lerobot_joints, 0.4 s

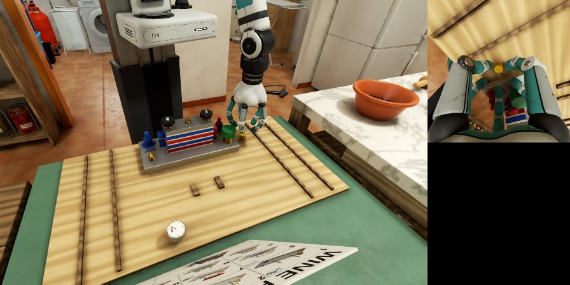R joints -11 40 117 -1 22 107, 503 82 77, 0 -1 -100, -9 -100 1, 49, tips 0 -33 147, 31 -10 146, 20 26 146, -19 27 147, -32 -10 146. Torso joints 754. Base. Camera 914 -369 481, -61 48 -63, 60 80 3
{"j1.pos": -10.6, "j2.pos": 39.9, "j3.pos": 117.5, "j4.pos": -1.0, "j5.pos": 22.5, "j6.pos": 106.8, "grip.pos": 31, "thumb_x.pos": 0.0, "thumb_y.pos": -32.6, "thumb_z.pos": 146.6, "index_x.pos": 31.1, "index_y.pos": -10.5, "index_z.pos": 146.5, "middle_x.pos": 19.5, "middle_y.pos": 26.3, "middle_z.pos": 146.4, "ring_x.pos": -19.1, "ring_y.pos": 26.5, "ring_z.pos": 146.7, "little_x.pos": -31.6, "little_y.pos": -10.0, "little_z.pos": 146.2, "t1.pos": 754.3, "forward.pos": 0.0, "left.pos": 0.0, "turn_left.pos": 0.0}

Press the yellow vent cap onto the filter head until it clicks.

{"j1.pos": -10.4, "j2.pos": 40.3, "j3.pos": 117.5, "j4.pos": -0.7, "j5.pos": 21.8, "j6.pos": 106.6, "grip.pos": 31, "thumb_x.pos": 0.0, "thumb_y.pos": -32.7, "thumb_z.pos": 146.6, "index_x.pos": 31.0, "index_y.pos": -11.0, "index_z.pos": 146.5, "middle_x.pos": 19.9, "middle_y.pos": 26.2, "middle_z.pos": 146.4, "ring_x.pos": -18.9, "ring_y.pos": 26.7, "ring_z.pos": 146.6, "little_x.pos": -31.4, "little_y.pos": -9.5, "little_z.pos": 146.5, "t1.pos": 754.3, "forward.pos": 0.0, "left.pos": 0.0, "turn_left.pos": 0.0}
